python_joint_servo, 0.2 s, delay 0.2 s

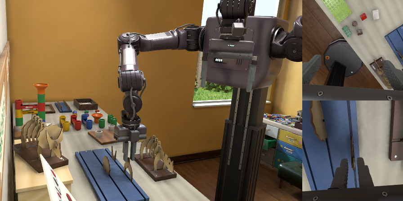R joints 80 34 -108 87 -66 -7 72, 485 -167 93, 0 0 -100, -95 33 0, 16. L joints 150 28 -137 113 -59 42 -165, 442 159 413, 0 0 -100, 50 -87 0, 110. Torso joints 790. Camera 1110 506 512, -71 -67 -21, -69 72 7
right.servo_j([1.403, 0.590, -1.890, 1.514, -1.149, -0.121, 1.254])
right.gripper.move(0.016)
left.servo_j([2.623, 0.487, -2.385, 1.981, -1.034, 0.736, -2.880])
left.gripper.move(0.110)
torso.move(0.790)

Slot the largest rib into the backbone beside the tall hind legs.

right.servo_j([1.393, 0.586, -1.892, 1.503, -1.140, -0.123, 1.248])
